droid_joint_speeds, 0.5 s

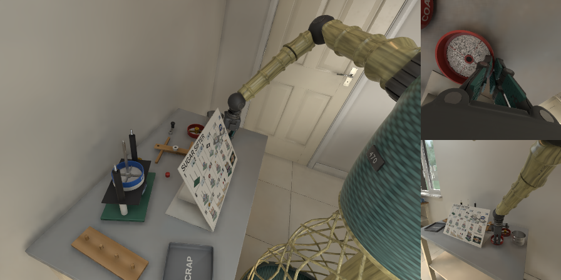R joints 106 71 30 110 -103 -46 -64, 540 -509 40, 1 0 -100, -96 -27 -1, 8. Torso joints 799. Base. Camera 488 408 720, 12 -78 -61, -96 -26 14

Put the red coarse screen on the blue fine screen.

[0.19, 0.10, -0.02, 0.09, 0.04, -0.17, -0.06, 1.00, -0.007, 0.000, 0.000, 0.000]
